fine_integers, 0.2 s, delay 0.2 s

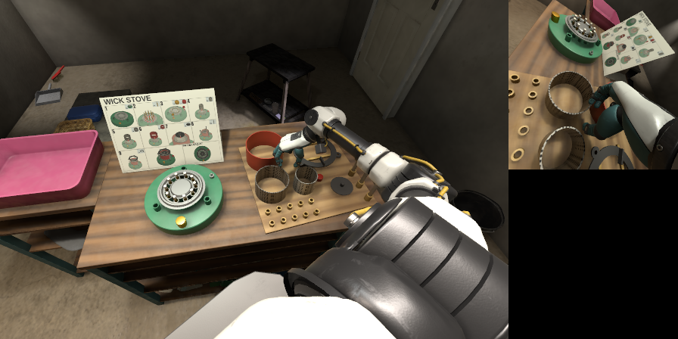R 399 -487 123, -4 2 -100, 78 63 -2, 39, tips 15 19 125, 24 74 125, 6 74 125, -10 40 66, -22 39 60. Base. Head -39 52. Camera 49 -54 775, 48 -38 -79, -62 -78 0
39885,-48678,12270,-13355,-27927,-56,3940,1477,1928,12478,2380,7378,12520,614,7357,12491,-992,4040,6630,-2150,3895,5990,0,0,0,-6736,9011

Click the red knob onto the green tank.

34366,-58450,9040,-17434,-26055,-94,3941,1490,1993,12412,2379,7318,12509,616,7295,12457,-1027,4033,6587,-2129,3898,5998,1,-9,-5,-6726,9012
